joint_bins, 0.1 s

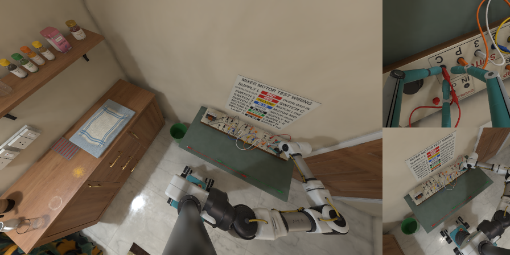R joints 78 67 -93 94 86 -55 -14, 631 -418 832, 27 20 -94, 71 62 33, 20, tips 0 -17 200, 14 8 200, -14 8 200. Torso joints 368. Base. Camera 54 16 1871, 37 20 -91, 46 -89 -1

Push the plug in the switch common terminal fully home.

132 119 125 121 127 113 131 28 128 129 128 127 127 128 129 128 128 128 128 128 128
